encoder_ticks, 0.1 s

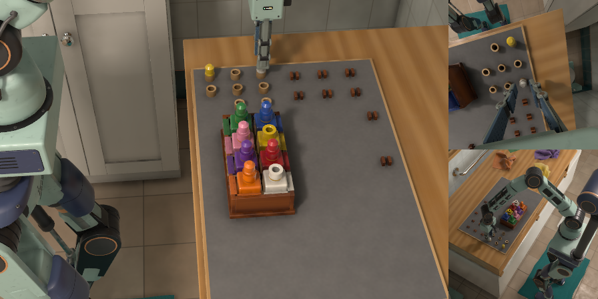R joints -9 44 25 98 -26 43 46, 491 234 74, 0 0 -100, -1 100 0, 33. Torso joints 418. Base. Camera 333 -857 1037, 5 65 -76, 100 -8 0
1949,2554,2332,3164,1755,2540,2567,33,418,0,0,2048

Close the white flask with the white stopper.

1942,2571,2322,3162,1748,2523,2572,33,418,0,0,2048
